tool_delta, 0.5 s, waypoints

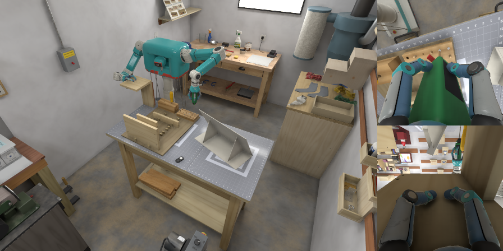R -474 891 1693, 86 -2 -52, 35 -71 61, 22, tips 0 -17 123, 18 0 123, 0 18 122, -18 0 123. L 51 965 1534, 0 100 0, 100 0 -3, 35, tips 0 23 121, 24 0 122, 0 -26 122, -24 0 122. Base. Camera 2123, 0 63 77, 100 0 0

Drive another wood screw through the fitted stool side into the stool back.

R500500500500500499485t500529480i458499460m500459461r542499459 L500500504500500500485t500471481i458500467m500543466r541500467
